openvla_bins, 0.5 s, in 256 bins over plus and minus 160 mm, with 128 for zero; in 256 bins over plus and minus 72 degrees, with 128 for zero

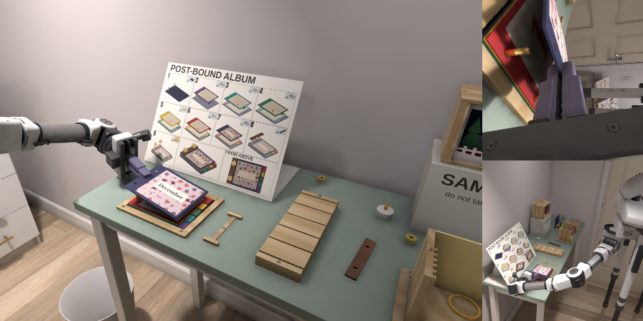R -233 37 783, 69 51 -51, 19 -81 -56, 2. Base. Camera 468, 1 -88 -48

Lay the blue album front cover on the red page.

129 133 130 129 128 128 0 128 128 128
